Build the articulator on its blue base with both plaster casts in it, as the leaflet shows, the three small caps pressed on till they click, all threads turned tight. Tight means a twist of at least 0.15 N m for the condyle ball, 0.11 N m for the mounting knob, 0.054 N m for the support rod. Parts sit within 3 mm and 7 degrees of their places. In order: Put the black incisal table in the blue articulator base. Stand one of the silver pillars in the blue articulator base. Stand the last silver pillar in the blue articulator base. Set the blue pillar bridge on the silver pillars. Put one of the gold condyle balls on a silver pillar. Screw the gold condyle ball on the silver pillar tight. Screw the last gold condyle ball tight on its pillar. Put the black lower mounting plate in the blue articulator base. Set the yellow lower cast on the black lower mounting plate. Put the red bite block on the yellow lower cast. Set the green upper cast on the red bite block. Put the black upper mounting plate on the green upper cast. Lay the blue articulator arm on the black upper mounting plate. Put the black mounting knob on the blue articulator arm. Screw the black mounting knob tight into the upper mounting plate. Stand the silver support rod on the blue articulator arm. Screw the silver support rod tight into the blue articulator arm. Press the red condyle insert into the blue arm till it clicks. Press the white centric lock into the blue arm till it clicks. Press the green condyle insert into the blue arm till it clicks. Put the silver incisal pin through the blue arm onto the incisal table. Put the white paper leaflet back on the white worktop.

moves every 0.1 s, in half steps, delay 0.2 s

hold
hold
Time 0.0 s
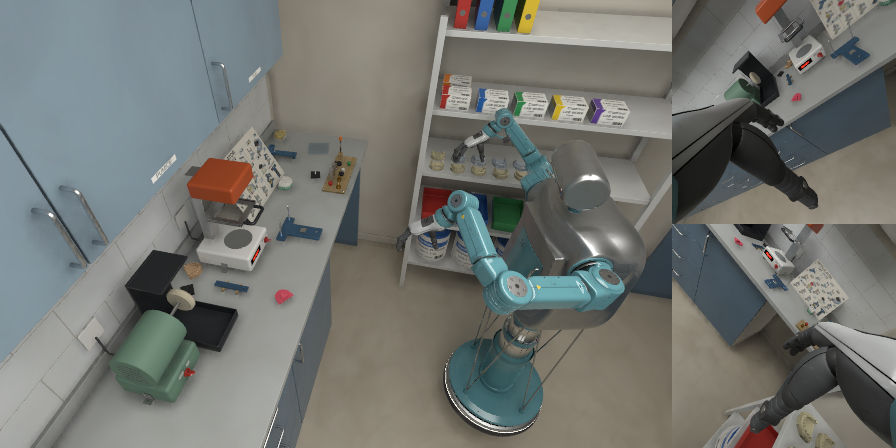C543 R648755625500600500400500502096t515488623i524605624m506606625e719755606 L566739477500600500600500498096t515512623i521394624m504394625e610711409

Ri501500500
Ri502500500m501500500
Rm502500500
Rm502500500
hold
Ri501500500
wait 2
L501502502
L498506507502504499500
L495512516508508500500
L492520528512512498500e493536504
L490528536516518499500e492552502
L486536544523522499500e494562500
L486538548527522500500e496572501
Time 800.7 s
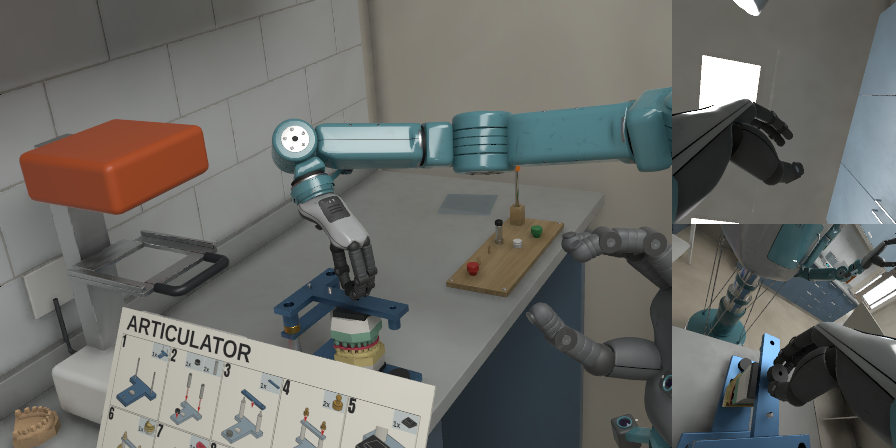C522 R494632510500600500550500414020t514529623i524565625m506564625e547589531 L534563369415447500448584487036t515479624i524428626m506428625e618652359

R500500500
Rt503517495
Rt503516496
Rt502514497i499491497m500494498
Rt501512497m500495498
Rt501512497i499492497m500496498
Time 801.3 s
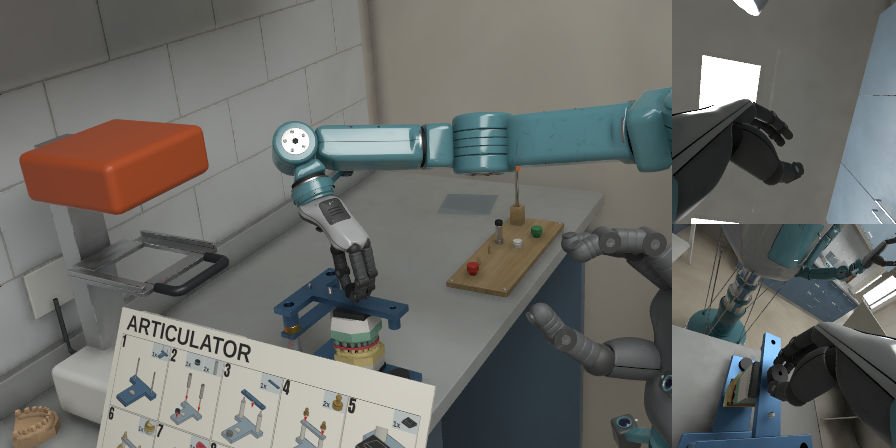C522 R494632510501600500550500413021t515529624i524565625m506564625e547590531 L534563369415447500448584487036t515479624i524428626m506428625e618652359

R500500500500502500500t501511497i498493498
R500500500500504500500t501510497
R500502500500506500500m500497499
R500502500498510501500i499493498
R500504500498520501500t502510498
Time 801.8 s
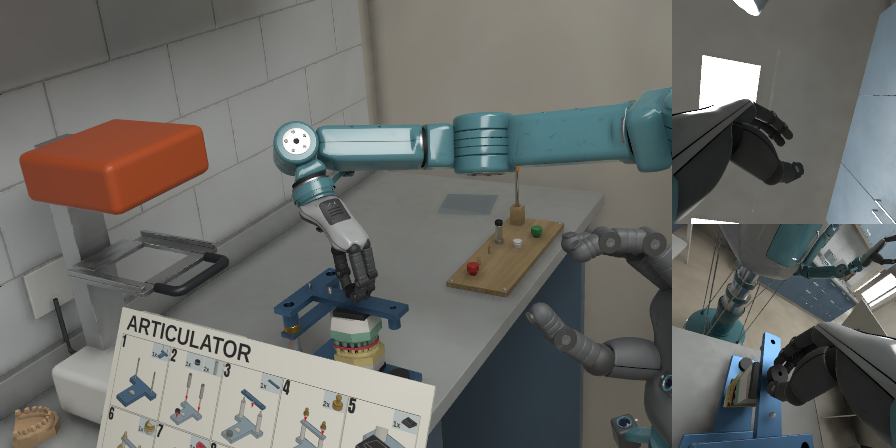C522 R494632510501600500548500412021t514528624i523565625m506564625e548590532 L534563369415447500448584487036t515479624i524428626m506428625e618652359

R501504502500550500500
R501504502502580499500t501509498
R502504503500592500500e581510575
R503504500500596500500
R503504500500596500500t502509498
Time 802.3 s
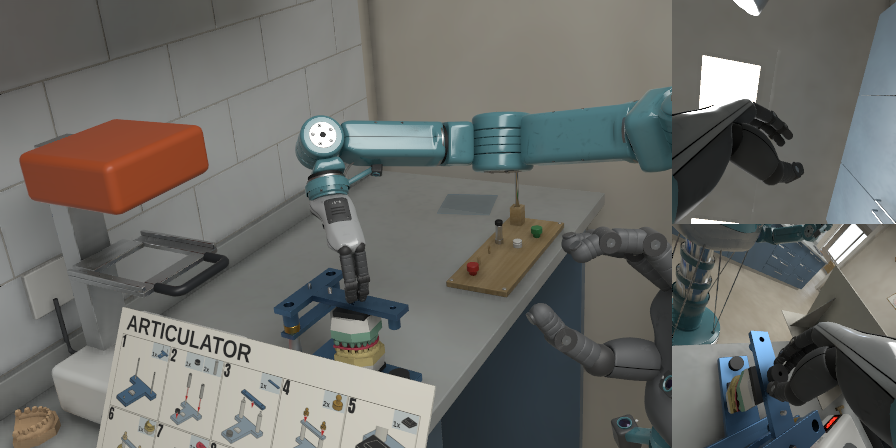C522 R494632510500600501497501400022t514528624i523565625m506564625e560593545 L534563369415447500448584487036t515479624i524428626m506428625e618652358

R503504500498596501500
R504504499498594501500
R504504499498592501500
R503504498500592500500
R502504496500592500500
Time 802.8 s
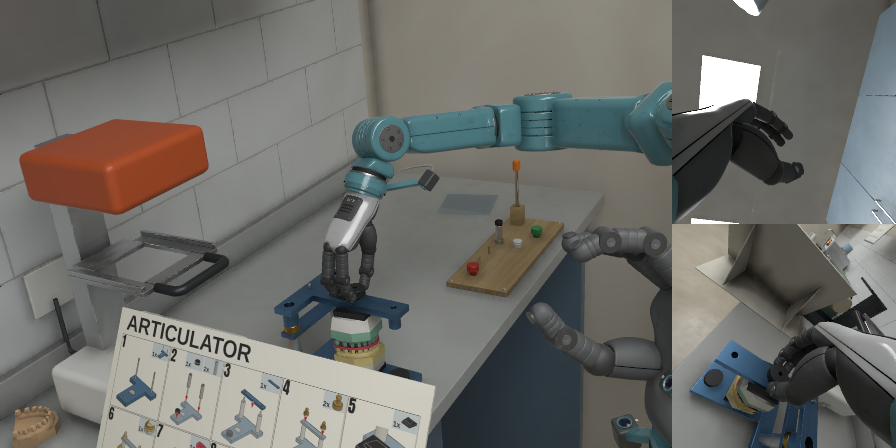C522 R495632510500600501421500439022t514528624i523565625m506564625e577590557 L534563369415447500448584487036t515479624i524428626m506428625e618652359

R502504496500594500500
R502504496500594500500e472510485
R500504497500596500500
R499504496500594500500
R499504496501566502500
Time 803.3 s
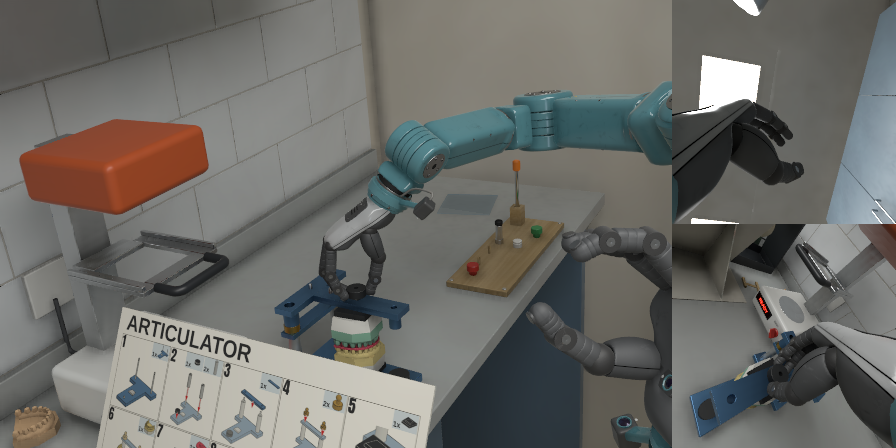C522 R495632509500600500402500521022t514528624i523565625m506564625e573591554 L534563369415447500448584487036t515479624i524428626m506428625e618652359

hold
R502504499502506499500
hold
hold
R499500498t502508498i499495499
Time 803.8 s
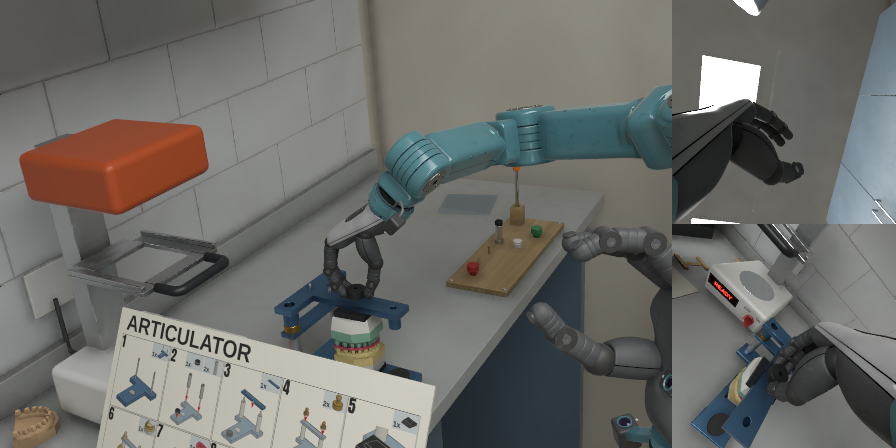C522 R495632509500600500413500548022t514528624i523565625m506564625e567594550 L534563369415447500448584487036t515479624i524428626m506428625e618652359

R500498500500498500500t501503500i500498500m500499500
R498496501500492500500t500499500i500501500m500501500
R498494501500486500500t500499500
R500494500500476500500t500499500i500501500m500502500
R500494500500464500500t500498500i500502500m500502500
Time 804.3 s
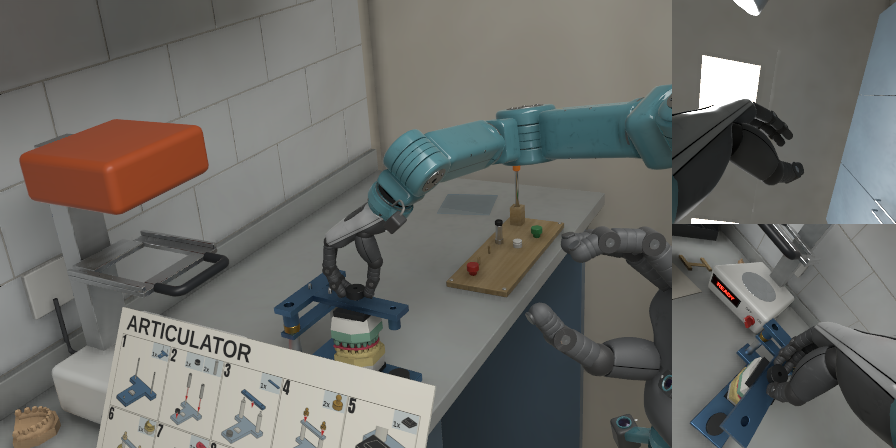C522 R495632509500600500410500543025t514526624i524566625m506566625e568593551 L534563369415447500448584487036t515479624i524428626m506428625e618652359

R500496500499438498500t500496500i500504500m500504500
R501500502499414498500m500504500
R500500503500406500500
R500500503498406501500i500501500m500502500
R498500501498406501500t501499500i500501500
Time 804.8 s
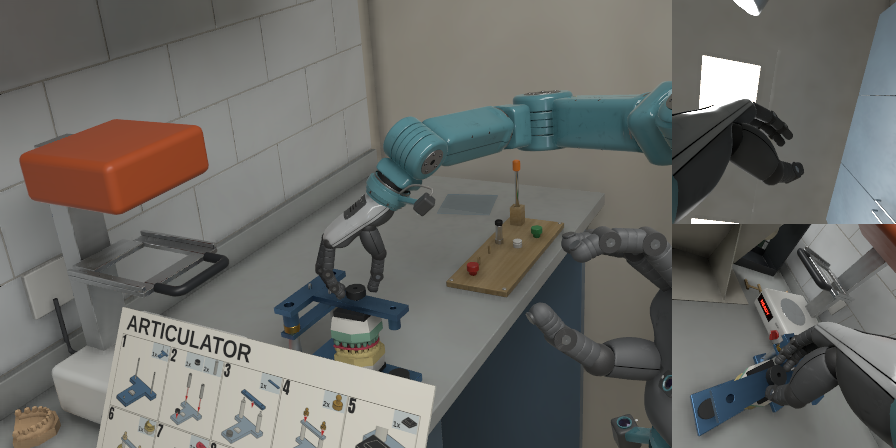C522 R495631509501600501401501483033t514522624i524570625m506571625e577589557 L534563369415447500448584487036t515479624i524428626m506428625e618652358

R498500501498406501500
R497498502498404501500
R498500501500400500500
R499500498500400500500e429510455
R499500498500400500500
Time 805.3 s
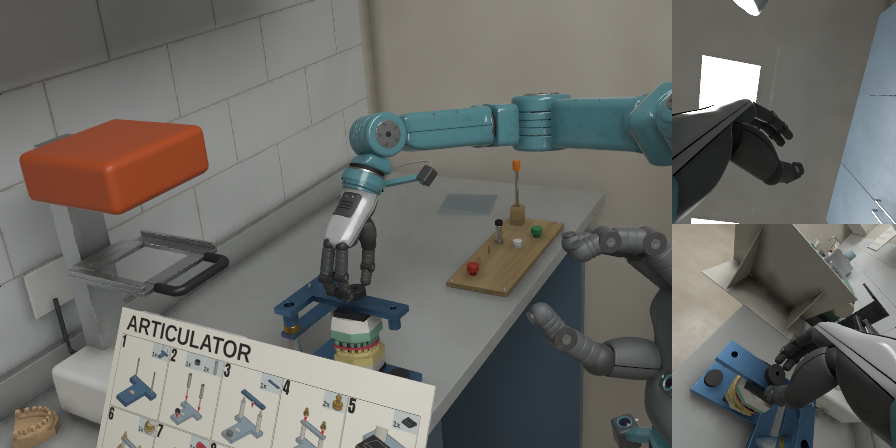C522 R494631510500600500451500413035t515522624i524571625m506572625e571592553 L534563369415447500448584487036t515479624i524428626m506428625e618652359

R498500501500400500500
R500502500502402499500
R499502498502420499500
R500502497503446500500
R503502500504468499500
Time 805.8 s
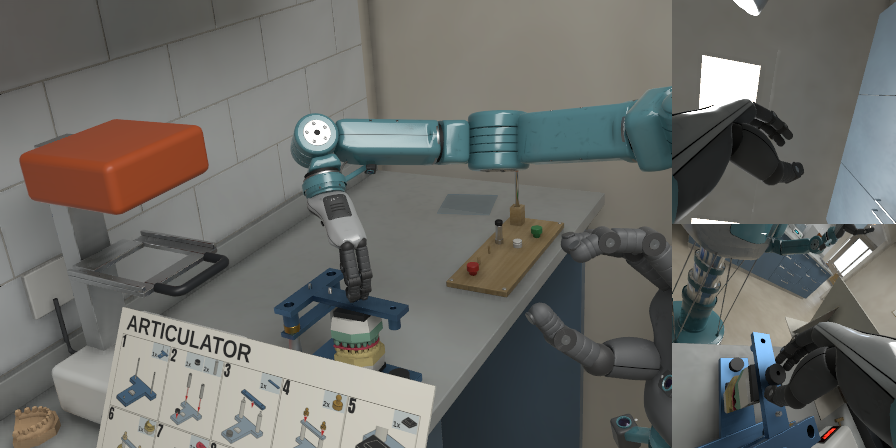C522 R494631510500600498536498407035t515522624i524571625m506572625e551591536 L534563369415447500448584487036t515479624i524428626m506428625e618652359

R501504502504482499500
hold
hold
hold
Rt500502500i500499500m500498500
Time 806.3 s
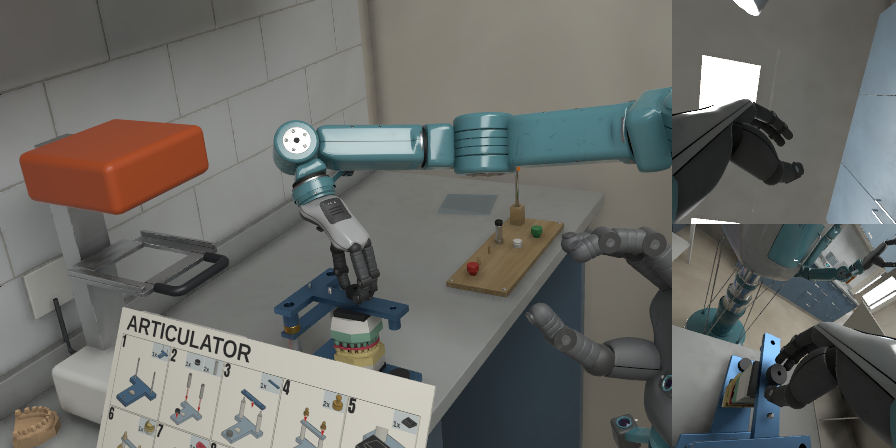C522 R494632510500600500550500414035t515522624i524571625m506572625e547590531 L534563369415447500448584487036t515479624i524428626m506428625e618652359

R502500499t500505500i500495500m500495500
Rt500505500m500495500
R503500500500502500500t500505500i500495500m500495500
R503502500500504500500t500504500i501500500m500496500
R500502500499506498500t500501500i500499500m500499500
R500504500499510498500t501504499i500497499m500498499
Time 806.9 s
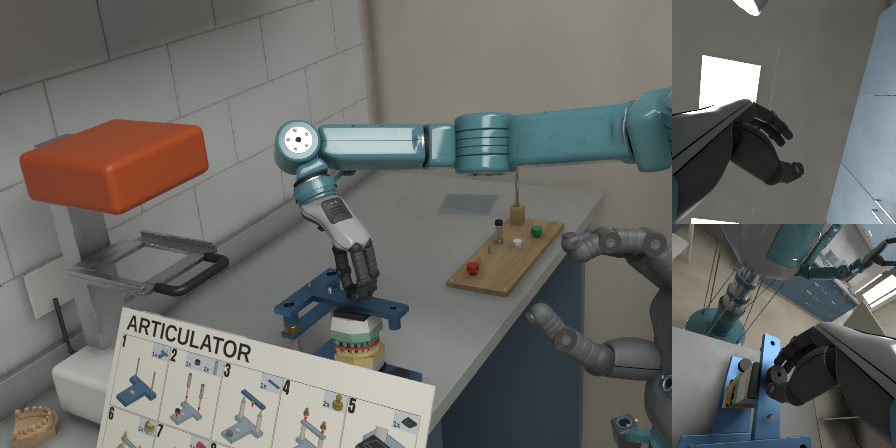C522 R495632509500600500549500413024t515527625i524567626m506566626e548590532 L534563369415447500448584487036t515479624i524428626m506428625e618652359

R500506500500520500500t501508498i499495499m500497498
R500504500500550500500t501507498i499497499e540510545
R501502502500580500500t501507498
R501502502500594500500t501508498i499497499m500497499
R503502500500596500500i500496499
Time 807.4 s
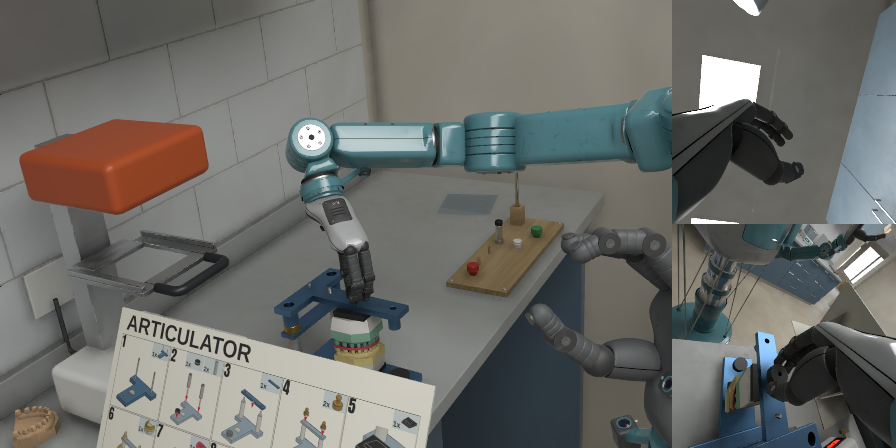C522 R494632509500600501514501401022t515528624i524566625m506565625e556592541 L534563369415447500448584487036t515479624i524428626m506428625e618652358

R502502499500596500500
R500502500498596501500t502508498e572480549
R500502500498594501500
R502502499498592501500
R502502499498592501500
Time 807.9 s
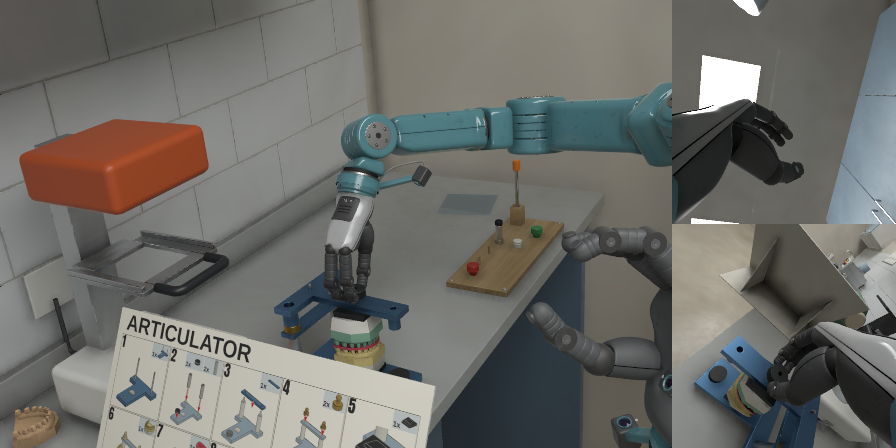C522 R495632510501600501432501426022t514529624i524566625m506565625e574590555 L534563369415447500448584487036t515479624i524428626m506428625e618652358

R502502499500592500500
R500502497500592500500
R500502497501594502500
R499502498501596502500
R499502498501594502500
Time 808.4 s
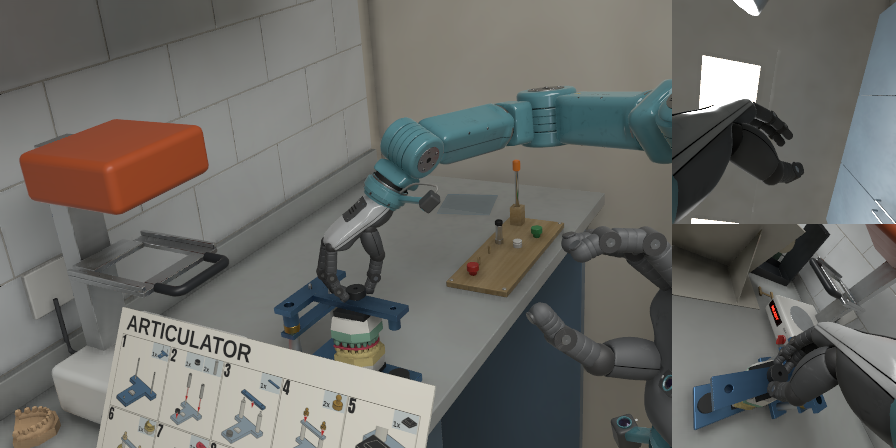C522 R495632509501600500400501504022t514529624i524566625m506565625e575590556 L534563369415447500448584487036t515479624i524428626m506428625e618652359

R499500498502564499500
R500500500502526499500
hold
hold
Rt503508498i499495499m500496499
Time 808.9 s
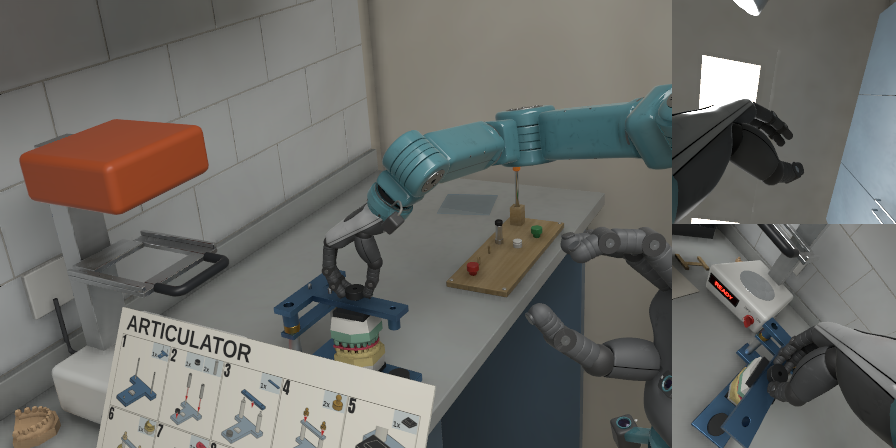C522 R495632509500600500412500548022t514529624i524566625m506565625e567594550 L534563369415447500448584487036t515479624i524428626m506428625e618652359

Rt502507498i499496499
Rt501503500i500498500m500499500
R499496498t499500500i500501500m500501500
R499494498500494500500t500499500i500501500m500502500
R500494500500488500500t500499500i500502500m500502500
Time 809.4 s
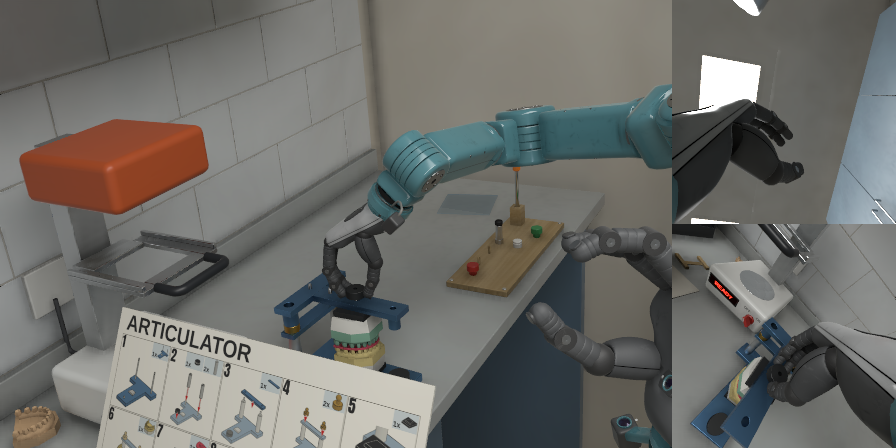C522 R495632509500600500412500548023t514528624i524567625m506565625e567594550 L534563369415447500448584487036t515479624i524428626m506428625e618652359

R500494500500480500500t500498500i500502500m500502500
R500494500500468500500t500497500i500503500m500503500
R500496500500442500500
R501500502500418500500m500502500e547472531
R501500502499406498500t501498500i500501500m500502500
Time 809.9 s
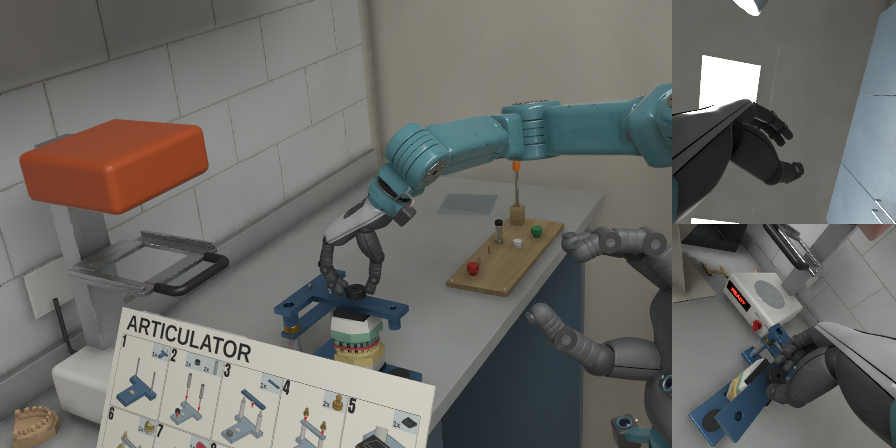C522 R495631509500600500402500521030t514524624i524570625m506569625e572592554 L534563369415447500448584487036t515479624i524428626m506428625e618652359

R501498502497404500500
R498498501498406501500
R498500501498406501500
R498500501497404500500
R498500501498402501500
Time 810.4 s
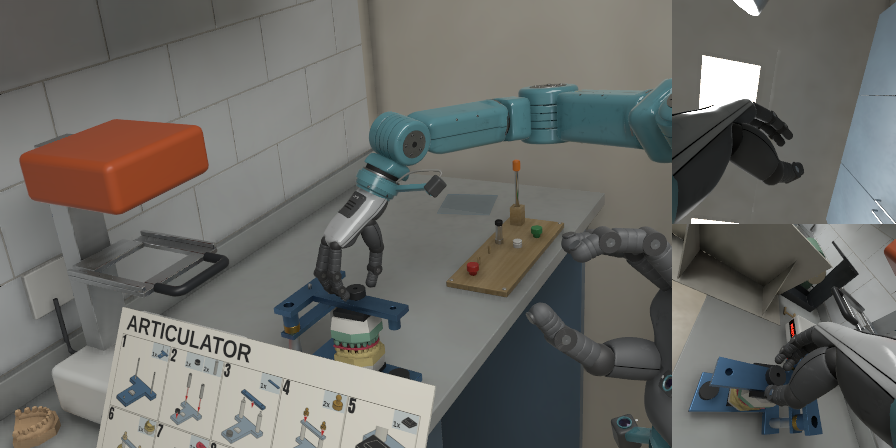C522 R495631509501600501421501439034t515523624i524571625m506571625e576588557 L534563369415447500448584487036t515479624i524428626m506428625e618652359

R499500498498400501500
R499500498500400500500
R499500498500400500500
R500500500503400500500
R500500500503416500500
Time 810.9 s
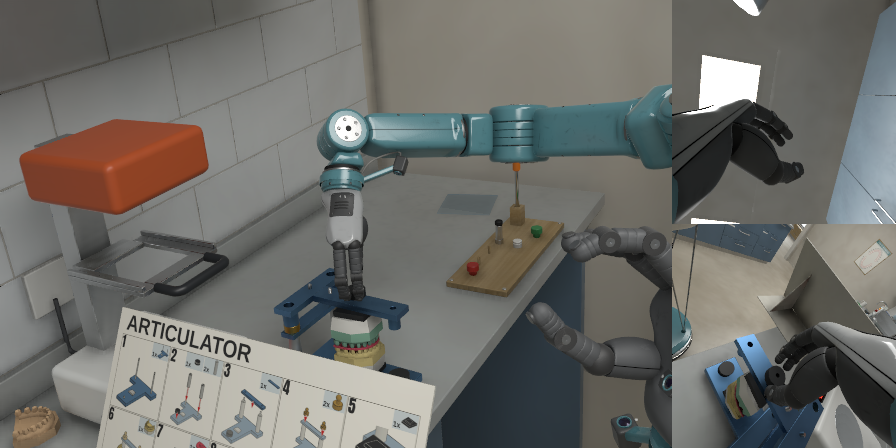C522 R494631509500600499501499400034t515523624i524571625m506571625e559592544 L534563369415447500448584487036t515479624i524428626m506428625e618652359

R500502500502442499500
R502504499502464499500
R501506502504480499500
hold
R500502500502498499500
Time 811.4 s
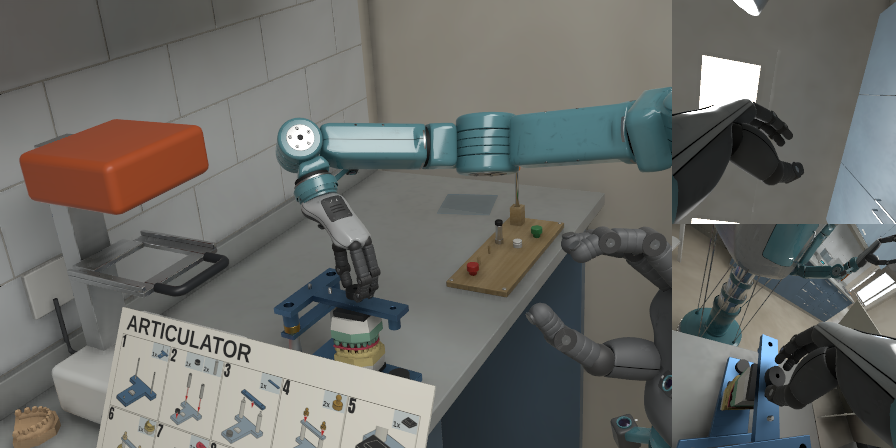C522 R495631509500600499549499413034t515523624i524571625m506571625e548590532 L534563369415447500448584487036t515479624i524428626m506428625e618652359

hold
hold
hold
R500500500501500502500t500504500i499495500m500495500
R500502500
Rt500504500i500495500m500495500
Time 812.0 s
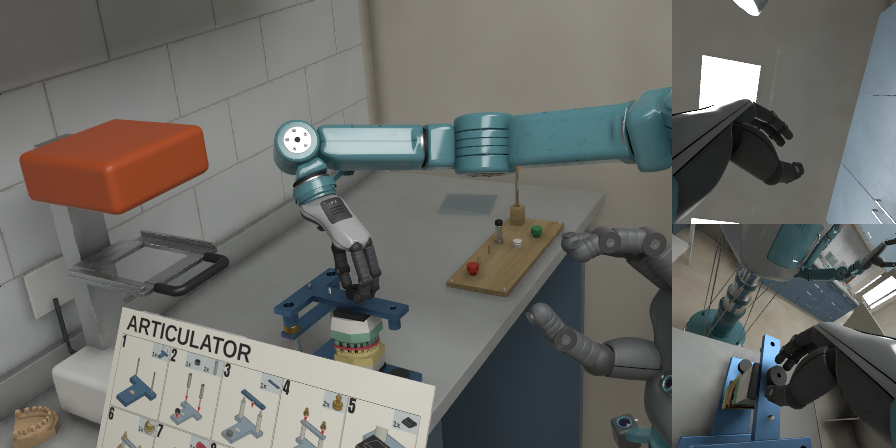C522 R495631509500600500550500413032t515523624i524570625m506570625e548590532 L534563369415447500448584487036t515479624i524428626m506428625e618652359

R500502500500502500500t500503500i500496500m500496500
R500502500500504500500t500503500m501500500
R500502500500506500500t500502500i500499500m500499500e504496509
R498504501500510500500t501506498i500498499m500497498
R498506501500520500500t501508498i499497499m500496498
